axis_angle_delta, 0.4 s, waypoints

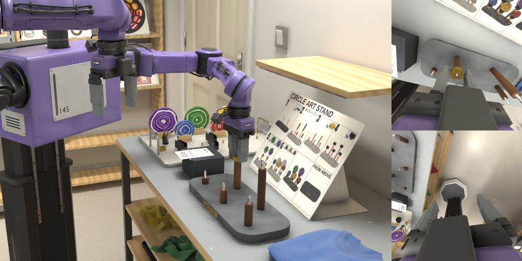R 404 -129 359, 0 0 -100, 0 -100 0, 94. L 489 280 133, 0 0 -100, 92 -40 0, 38. Base. Camera 1250 -943 665, -57 76 -30, 80 60 0

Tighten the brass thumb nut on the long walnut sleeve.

right position: 0.0 0.0 0.0
left position: 0.0 -0.1 0.0; rotation: -0.21 -0.46 -0.86 0.1; gripper: 2.3
base: 0.0 0.0 0.0
